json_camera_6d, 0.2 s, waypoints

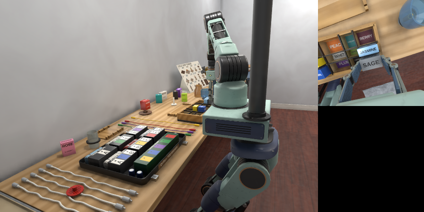R 375 -69 1497, 7 96 28, 54 -28 80, 69. Base. Camera 1235, -7 -96 -28
{"arm": {"position": [0.375, -0.069, 1.497], "rotation": [-0.841, -0.093, 0.533, 0.536, -0.276, 0.798], "gripper": 0.069}, "base": [0.000, 0.000, 0.000]}

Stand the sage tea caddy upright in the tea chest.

{"arm": {"position": [0.376, -0.054, 1.502], "rotation": [-0.846, -0.091, 0.526, 0.529, -0.270, 0.804], "gripper": 0.080}, "base": [0.000, 0.000, 0.000]}
